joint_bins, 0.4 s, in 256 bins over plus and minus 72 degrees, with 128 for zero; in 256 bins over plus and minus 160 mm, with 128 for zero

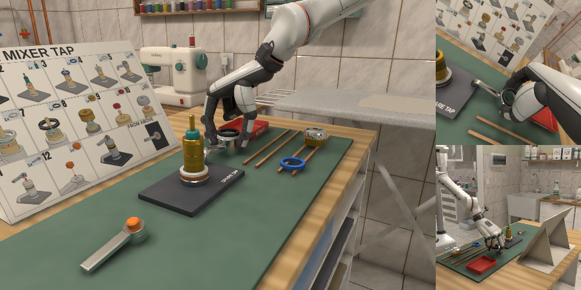R joints -12 15 102 5 31 -17, 681 187 41, -3 10 -99, 97 24 0, 45, tips 19 31 177, 34 98 178, 9 98 178, -14 61 79, -31 59 72. Torso joints 367. Camera 181 697 296, 68 -65 -35, -69 -72 -2

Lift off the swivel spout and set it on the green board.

128 128 128 128 128 128 106 129 123 128 128 134 128 128 134 128 128 126 132 128 126 131 128
